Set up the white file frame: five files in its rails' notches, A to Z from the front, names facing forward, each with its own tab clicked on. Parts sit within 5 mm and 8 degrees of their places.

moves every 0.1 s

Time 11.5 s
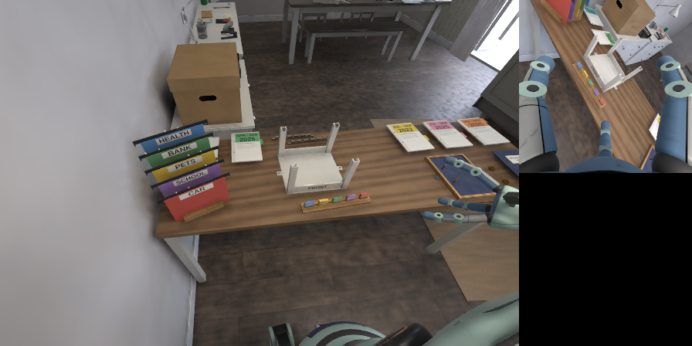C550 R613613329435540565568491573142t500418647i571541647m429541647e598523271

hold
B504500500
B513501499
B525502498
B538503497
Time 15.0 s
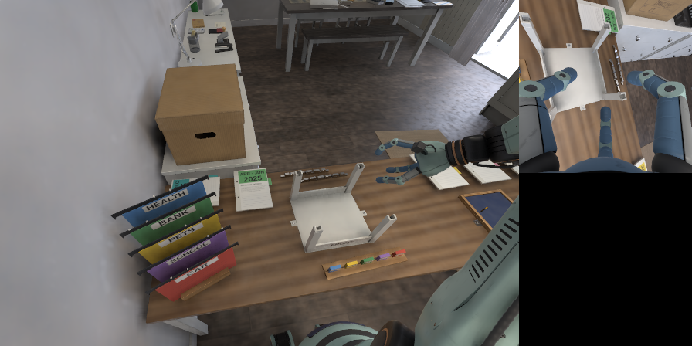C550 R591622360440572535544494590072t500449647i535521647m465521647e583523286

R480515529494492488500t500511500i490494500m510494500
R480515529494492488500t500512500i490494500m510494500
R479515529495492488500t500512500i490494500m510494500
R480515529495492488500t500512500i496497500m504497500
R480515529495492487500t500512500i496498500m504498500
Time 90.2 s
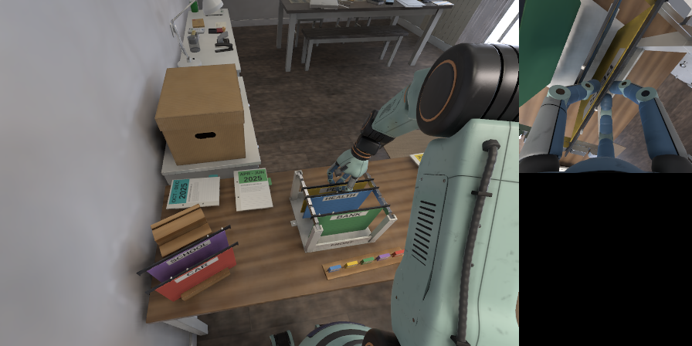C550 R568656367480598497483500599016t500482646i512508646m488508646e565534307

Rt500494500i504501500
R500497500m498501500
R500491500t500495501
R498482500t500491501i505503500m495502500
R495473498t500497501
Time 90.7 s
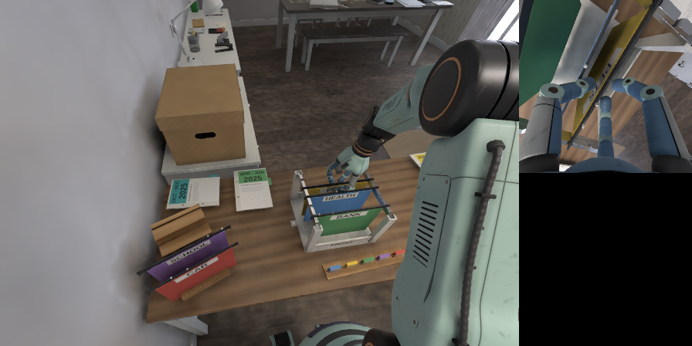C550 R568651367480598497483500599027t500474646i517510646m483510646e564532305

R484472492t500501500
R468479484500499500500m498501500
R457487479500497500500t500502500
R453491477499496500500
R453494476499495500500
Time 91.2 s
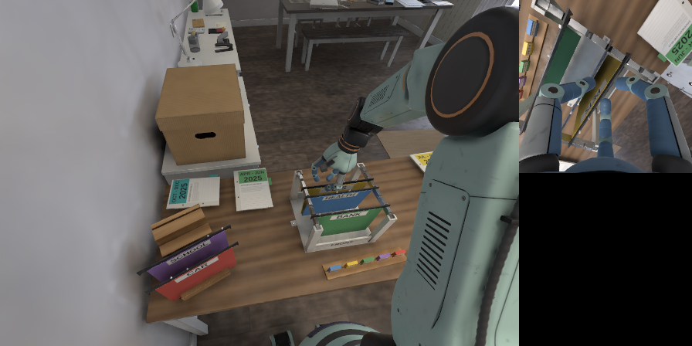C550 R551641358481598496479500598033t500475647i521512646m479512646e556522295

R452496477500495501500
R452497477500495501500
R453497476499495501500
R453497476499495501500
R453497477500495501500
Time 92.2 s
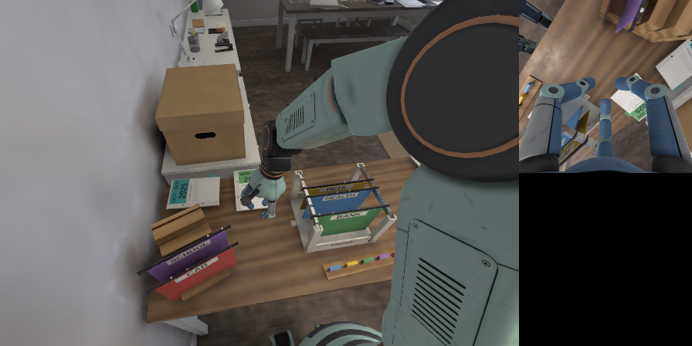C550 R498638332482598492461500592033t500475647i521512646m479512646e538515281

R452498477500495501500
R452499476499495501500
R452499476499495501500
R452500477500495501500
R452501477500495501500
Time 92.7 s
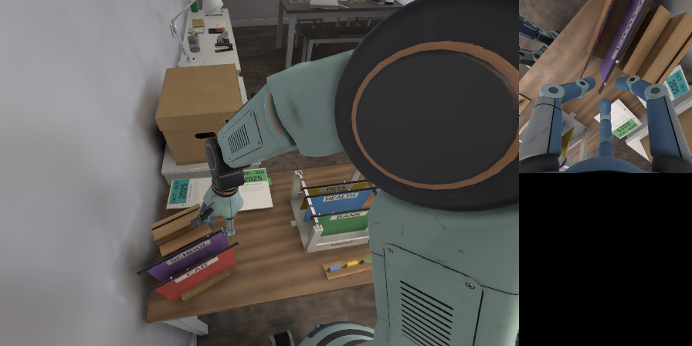C550 R472637318482598490452500588033t500475647i521512646m479512646e528517278

R454502477500496501500
R457504479499497501500
R466506484
R478508490
R490507495
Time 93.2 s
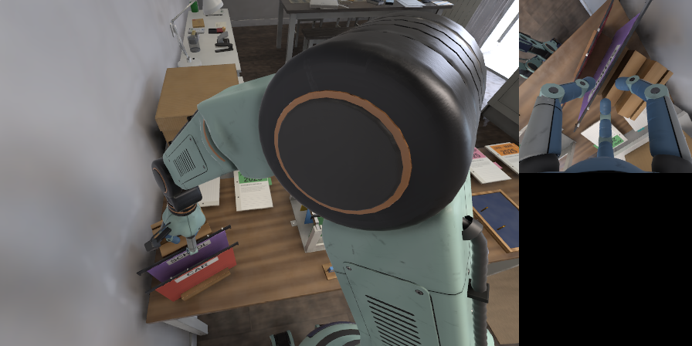C550 R452640308483598489448500586033t500475647i521512646m479512646e517521278

R497503499
hold
hold
hold
hold
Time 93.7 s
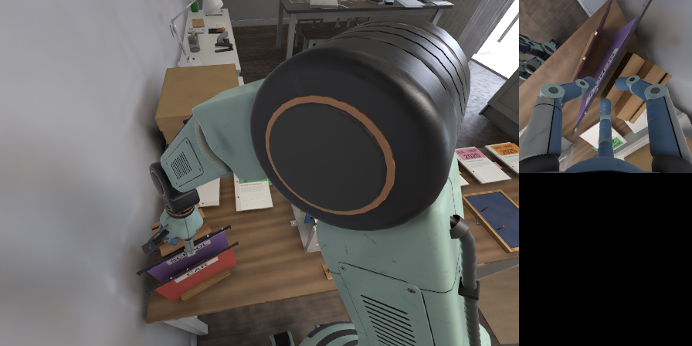C550 R451641308482598489448500586033t500475647i521512646m479512646e516521279

hold
R500505500
R500510500
R500515500
R500519500501499500500
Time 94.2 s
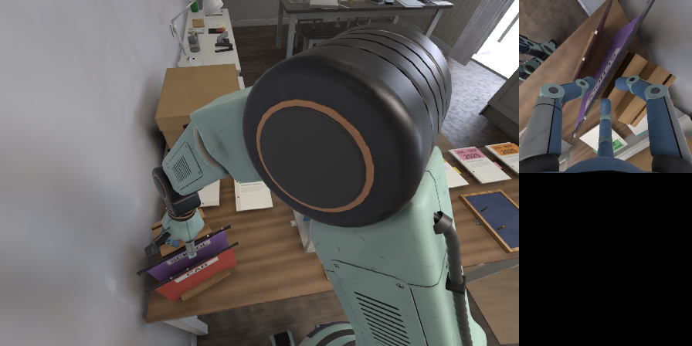C550 R451645308482598489448500586033t500475647i521512646m479512646e515523280

R500517500
R500512500500500500500
R501507500
hold
hold
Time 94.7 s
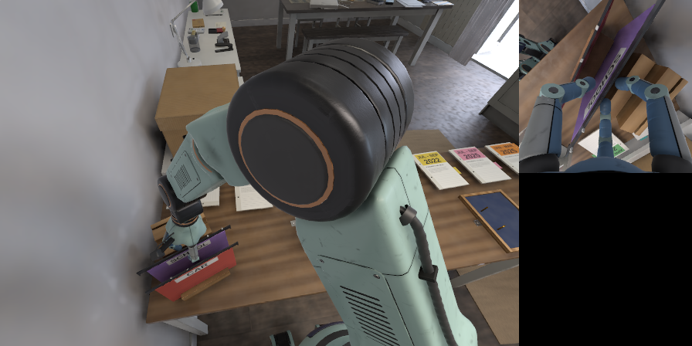C550 R451651308482598489448500585033t500475647i521512646m479512646e512525282

Rt500505500i497498500m504498500
hold
Rt500505500i496498500m504498500
Rt500505500i496498500m504498500
Rt500505500i496498500m504498500
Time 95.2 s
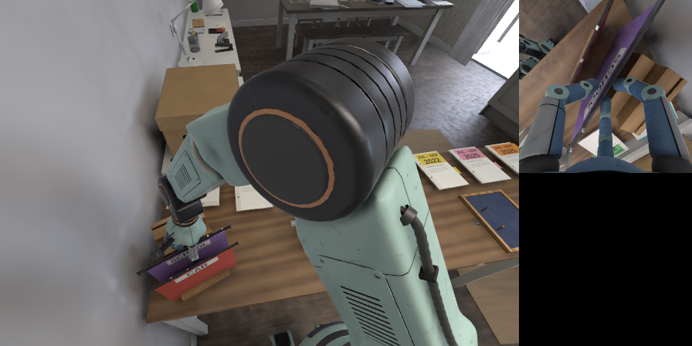C550 R451651308482598489448500585022t500482647i517510646m483510646e512525282

Rt500505500i496498500m504498500
Rt500505500i496498500m504497500
Rt500505500i496497500m504497500
Rt500505500i496497500m504497500
Rt500501500i496497500m502499500
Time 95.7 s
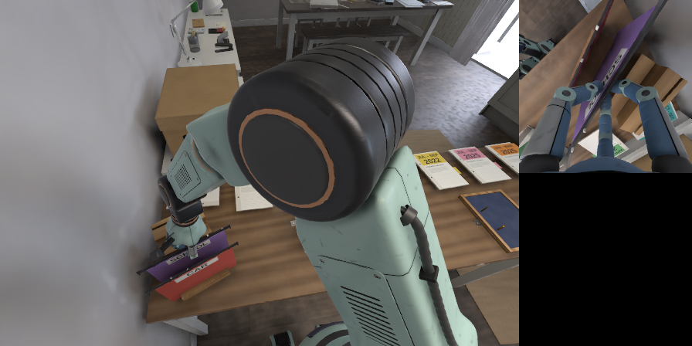C550 R451651308482598489448500585010t500488647i512507647m489507647e512525282

Ri496497500m500500499
Rt500500499i495497499
Ri495496499
Ri495496499
Rt500506497i494495496m505497497
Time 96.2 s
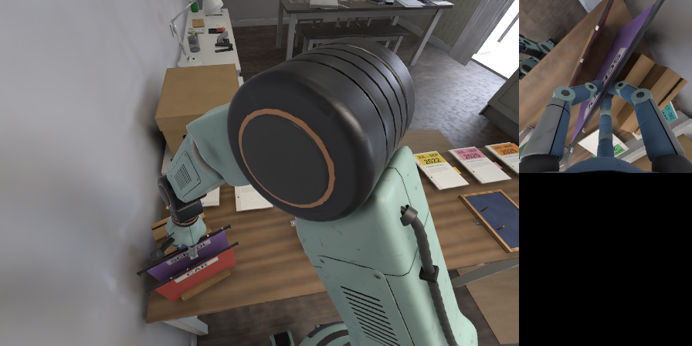C550 R451651308482598489448500585007t500487647i507505647m489507646e512525282

Rt500517491i481488486m518489489
Rt500527483i471482473m528483477
Rt500528481i470480470m529483474
R500498500t500528481
R500494500
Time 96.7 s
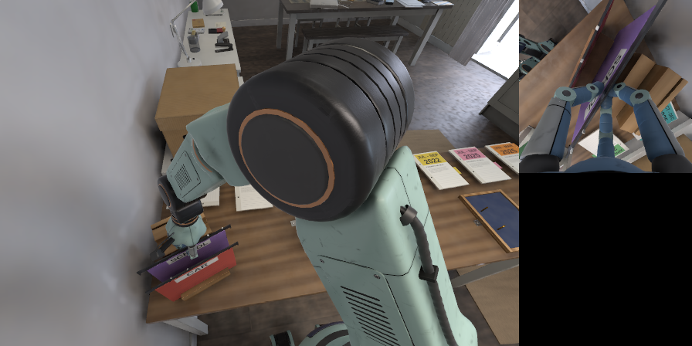C550 R451651308482598489448500585000t500490646i504505645m494505643e512525282

R500489500
R500481500
R500475500
R500478500
R500486500
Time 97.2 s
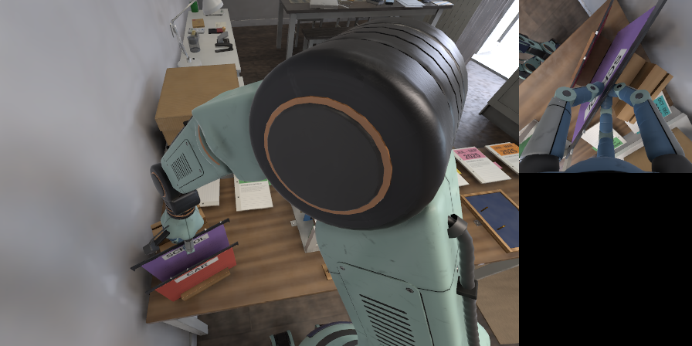C550 R451641308482598489448500585000t500490646i504505645m494505643e516521279

R500493500
hold
hold
hold
hold
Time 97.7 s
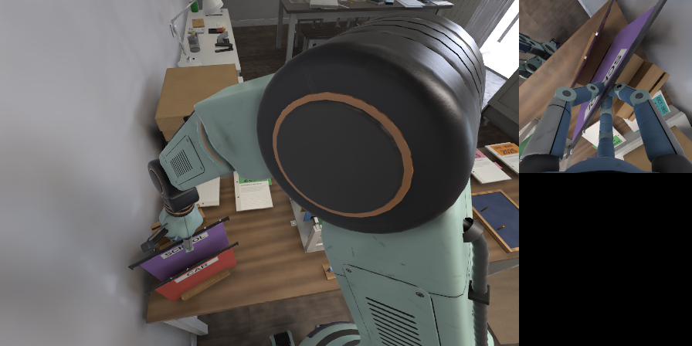C550 R451639308482598489448500585000t500490646i504505645m494505643e517520278

hold
R500494500
R502486501
R507476504
R514468508
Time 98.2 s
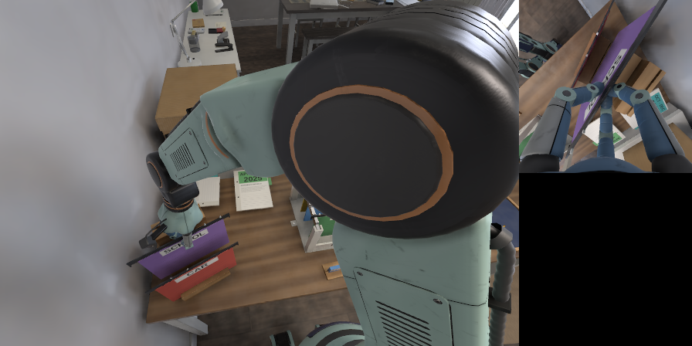C550 R452633308482598489448500585000t500490646i504505645m494505643e521518276

R523465513
R531468518
R537474521
R540480523
R541484524500500499500
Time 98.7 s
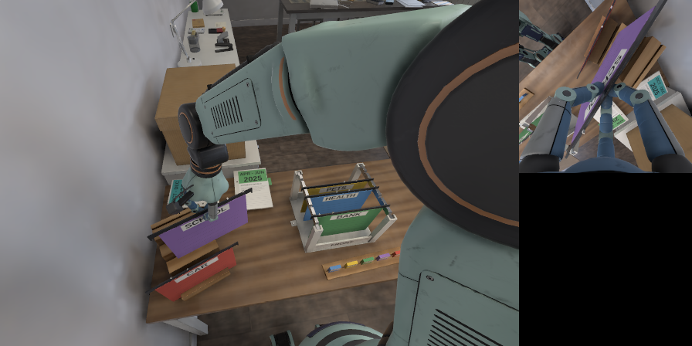C550 R469617318481598489448500585000t500490646i504505645m494505643e534512271

R542487525
R543490525
R543492525
R543494525
R544494526
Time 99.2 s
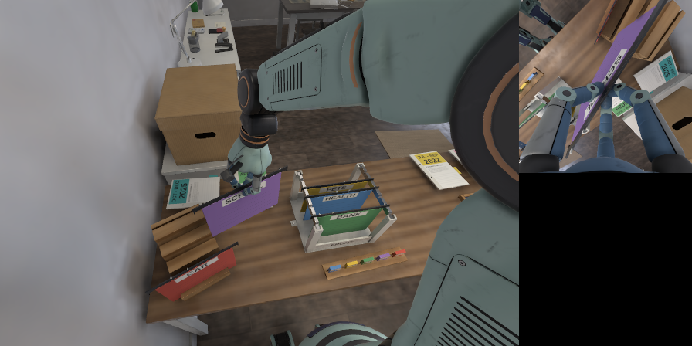C550 R493612332481598489448500585000t500490646i504505645m494505643e541511271

R544495526500502499500
R544495526500504499500
R544495526500506499500
R544495526500508499500
R543496525500508499500
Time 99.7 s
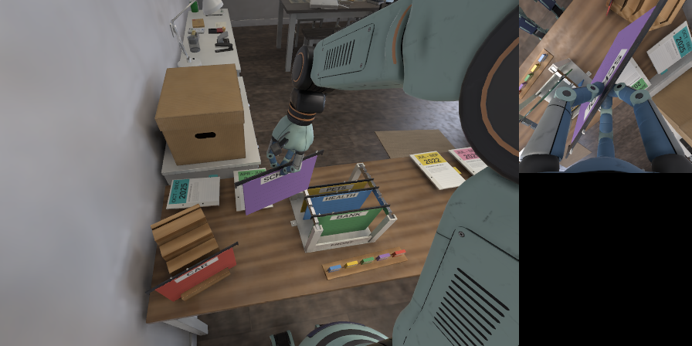C550 R517609347481598490455500590000t500490646i504505645m494505643e546512275

R543495525500508499500
R543495525500508500500
R544496526501508500500
R544496525501508499500
R544496525500508499500
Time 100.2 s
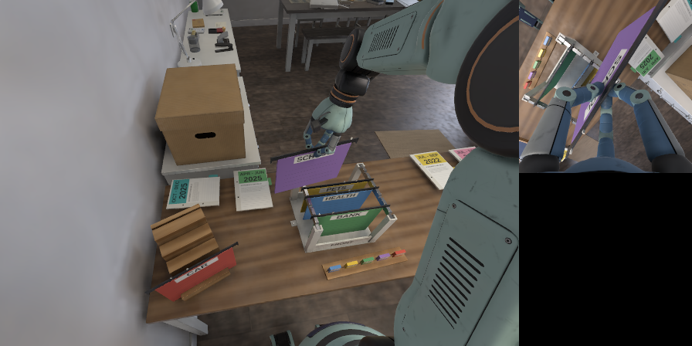C550 R541606361479598493470500595000t500490646i504505645m494505643e552515283

R543498525500508499500
R542499525500508499500
R540501523500506500500
R535503520500505500500
R524505514
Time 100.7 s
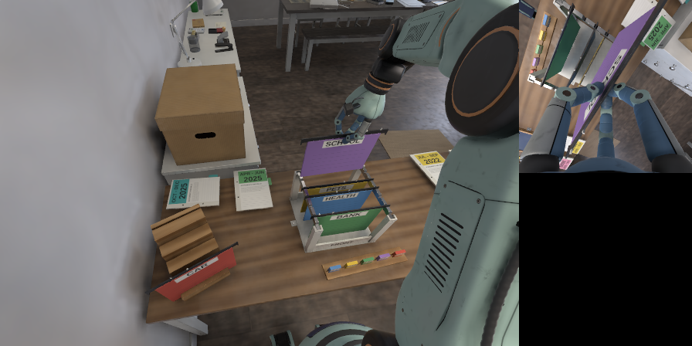C550 R563607374478598495482501598000t500490646i504505645m494505643e560522294

R513506508
R505504504
R501501501
hold
hold
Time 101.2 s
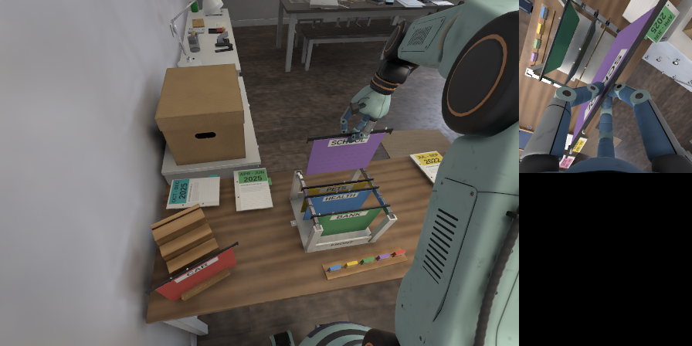C550 R567608376479598496483501598000t500490646i504505645m494505643e562524296

R500506500
R500514500
R500525500
R500536499
R500543499
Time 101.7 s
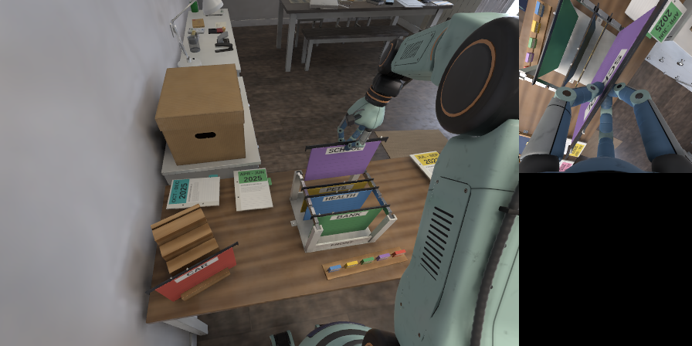C550 R567619376479598496483501598000t500490646i504505645m494505643e562526299

R500545499
R501546499
R501546499
R501543499
R500537500
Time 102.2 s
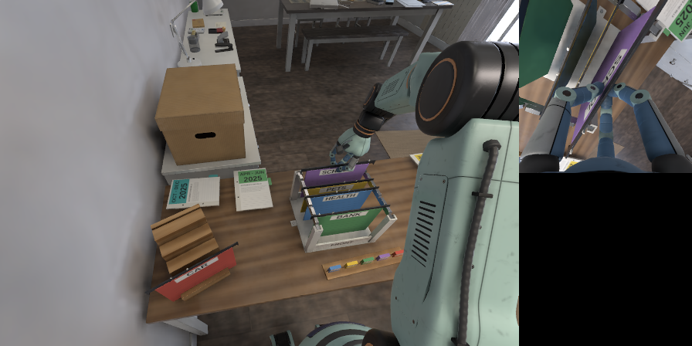C550 R567644375479598495483501598000t500490646i504505645m494505643e564534307

R500528500
R500519500
R500513500
R500510500
R500506499
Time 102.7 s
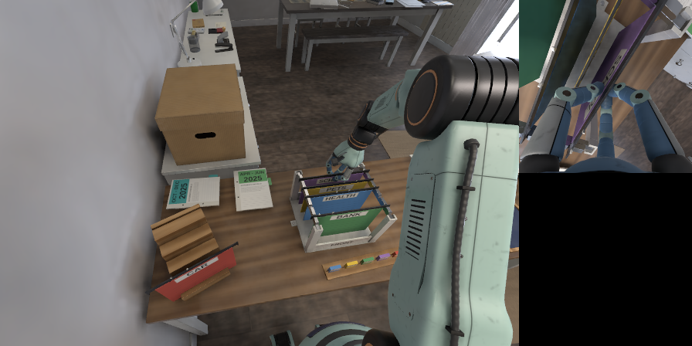C550 R567655375479598496483501599000t500490646i504505645m494505643e565539312

hold
hold
hold
Rt500521487i476484479m521486483
Rt500507496i491494494m508495495
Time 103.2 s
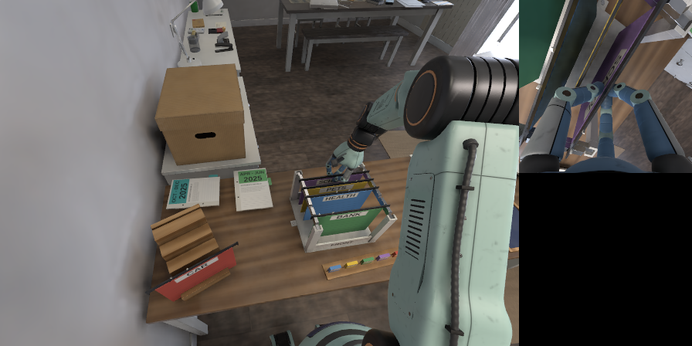C550 R567655375479598496483501599000t500490646i504505645m494505644e565539312

Rt500499500i501500500m499500500
Rt500497500i503501500m498502500
Rt500496500i504502500m496502500
R500500500t500493500i509504500m494502501
Ri511504500m493502502
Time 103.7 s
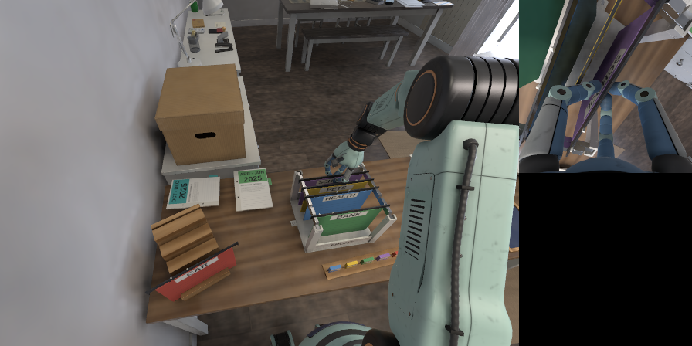C550 R567655375479598496483501599013t500484646i511508646m489508644e565539312

Ri508503500m494502502
Rt500496501i504501501
hold
R500499500
R500494501t500497501m499501501
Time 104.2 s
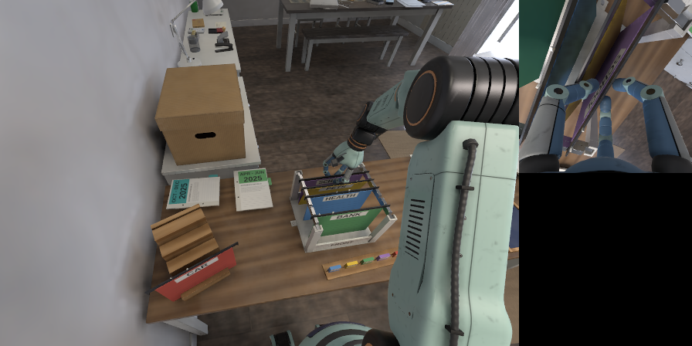C550 R567655375479598495483501599022t500480647i517510647m484509646e565539312

R500487501t500492501i504502500m495503501
R498478500t500495500
R494472497500499500500m496502500
R482475488t500500499
R468483478500498500500t500501500
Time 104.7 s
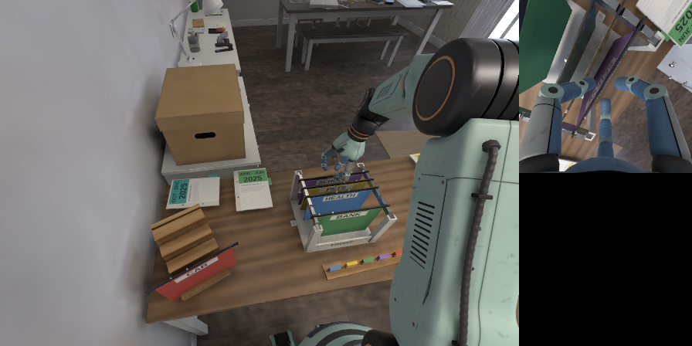C550 R562643372479598496482500598033t500475646i521512647m479512647e562532306

R460490472500497500500
R458494471500496500500
R459497471500496501500
R459499471499496501500
R458500472499495500500
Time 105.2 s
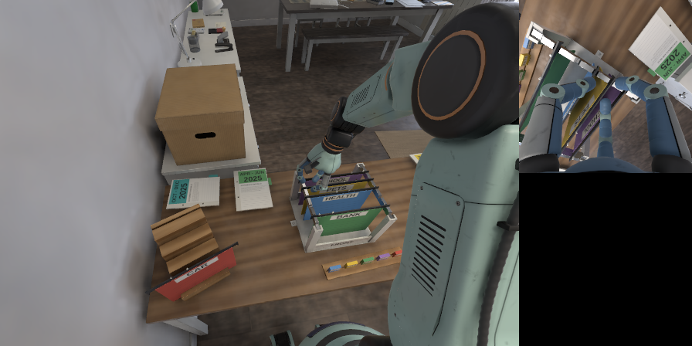C550 R539641356480598494475500597032t500476647i521512647m479512647e552522295

R457500471500495500500
R458501471500495501500
R458501471500495501500
R458502472499496500500
R458501471499496500500
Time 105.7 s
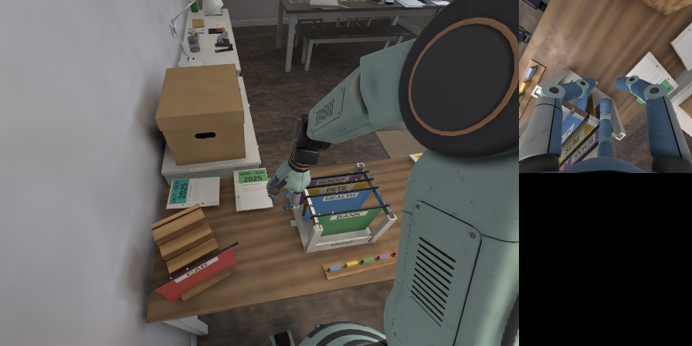C550 R515641340481598493466501594032t500476647i521512647m479512647e544517286

R458502471500495501500
R459501472500495501500
R459502471500495501500
R458502471500496501500
R458502471499496501500
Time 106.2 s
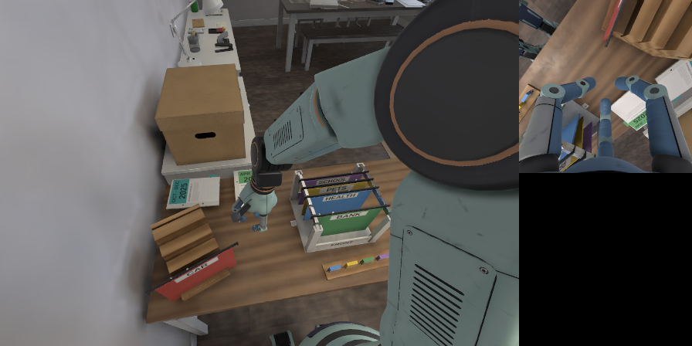C550 R493642324481598492458500591032t500476647i521512647m479512647e536515280

R458501472499495500500
R458502472500495500500
R458503472500496501500
R458504471500496501500
R458505472500496501500
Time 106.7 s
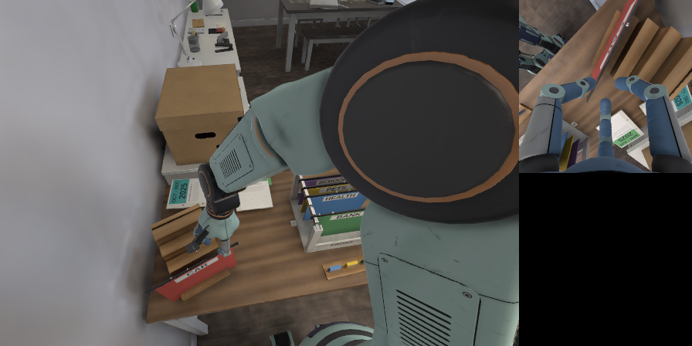C550 R470644307483598490450500587032t500476647i521512647m479512647e526517277

R461507474499497501500
R467509477499498501500
R477509484
R487508491
R495504497
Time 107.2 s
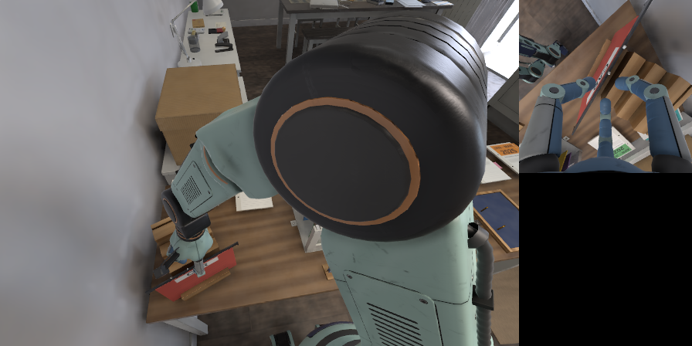C550 R457648298483598489448500586032t500476647i521512647m479512647e517520277

R499501500
hold
hold
R500500500
hold
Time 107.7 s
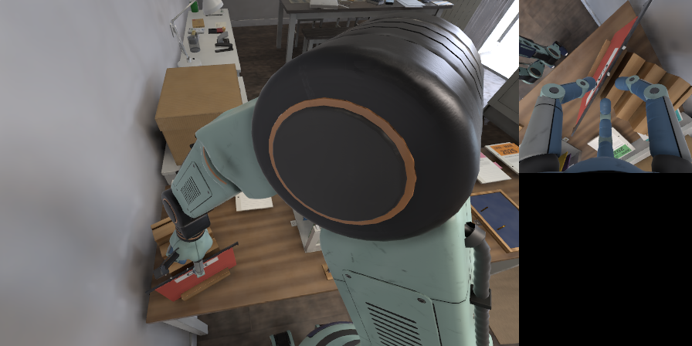C550 R457648298482598489448500586032t500476647i521512647m479512647e517520277

hold
R500505500
R500510500
R500516500
R500520500
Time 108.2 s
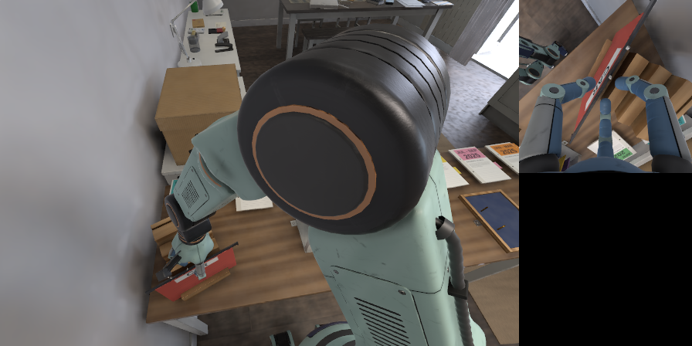C550 R457654298482598489448500586032t500476647i521512647m479512647e514522278

R500517500
R500512500
R500506500
R500502500
hold
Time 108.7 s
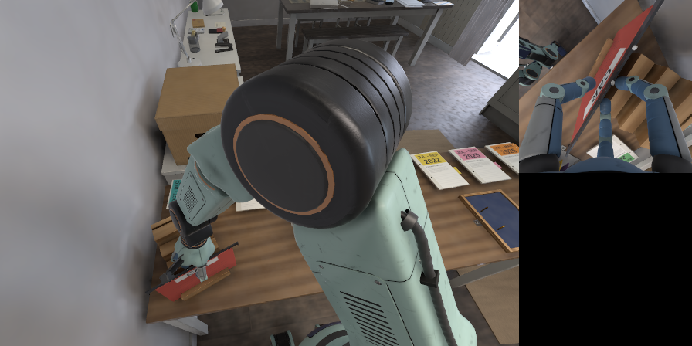C550 R456658298482598489448500586032t500476647i521512647m479512647e511525281

Rt500506500i495497500m505497500
hold
Rt500506500i495497500
Rt500506500i495497500m505497500
Rt500506500i495497500m505497500
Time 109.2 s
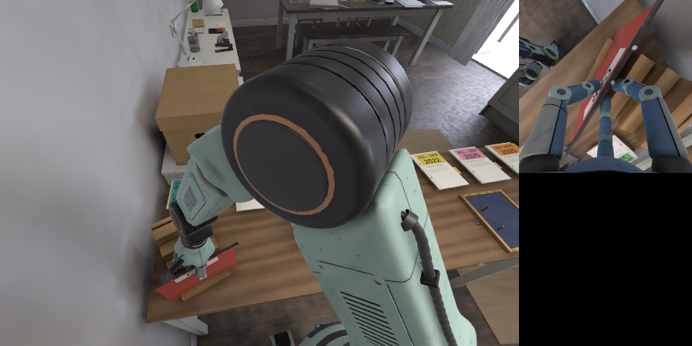C550 R456658298482598489448500586017t500484647i515509647m485509647e511525281

Rt500506500i495497500m505497500
Rt500506500i495497500m505497500
Rt500506500i495497500m505497500
Rt500500499i494496499m501499499
Ri494496499
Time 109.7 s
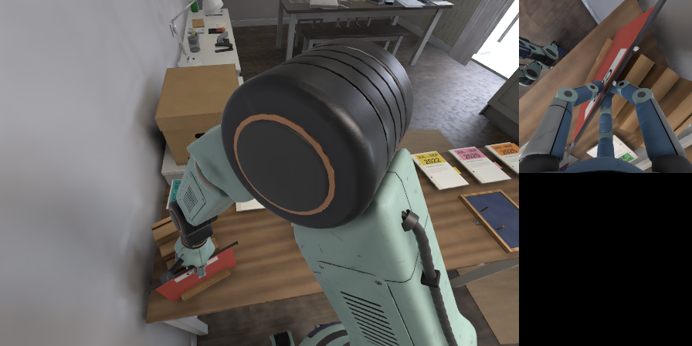C550 R456658298482598489448500586007t500488648i509506648m490507647e511525281

Rt500508497i493495496m508495496
Rt500521490i480488485m521487486
Rt500530482i471482472m531482475
Rt500531479i469479468m531480471
R500499500t500530479
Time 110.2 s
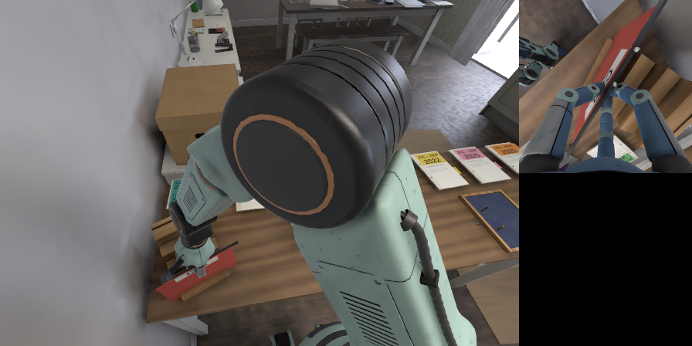C550 R457658298482598489448500586000t500491647i504505646m494505645e511525281

R500495500m531480471
R500489500
R500481500
R500475500
R500478500
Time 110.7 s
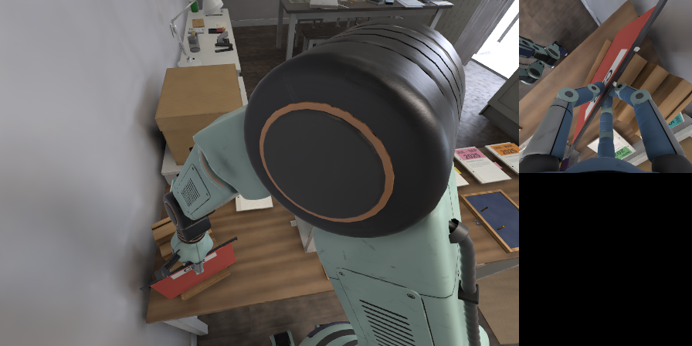C550 R456649298482598489448500586000t500491647i505505646m495505645e515521278

R500485500
R500493500
R500498500
hold
hold
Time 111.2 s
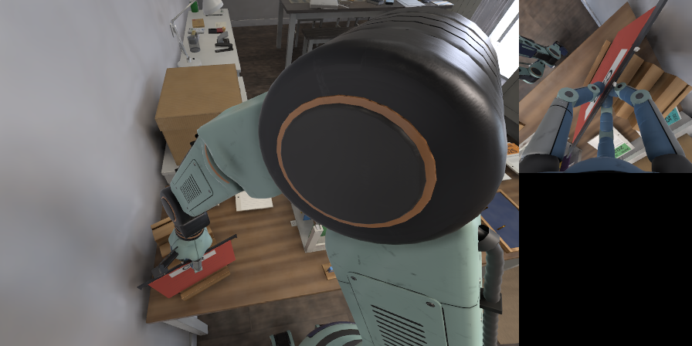C550 R457647298482598489448500586000t500491647i505505646m495505645e517519276

hold
hold
R500493501
R501484501
R506472502
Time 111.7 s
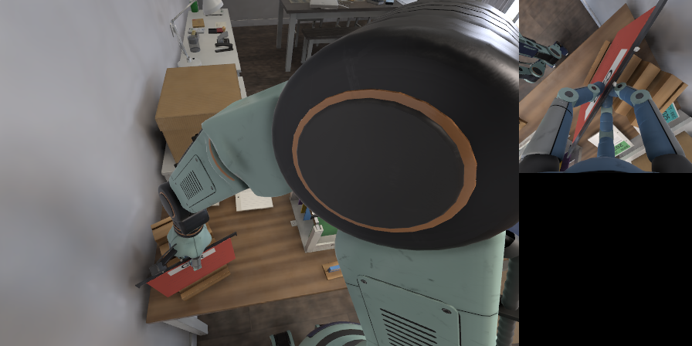C550 R457642298482598489448500586000t500491647i505505646m495505645e519518275

R512462505
R521458509m530480471
R529459512
R535465515
R540470517
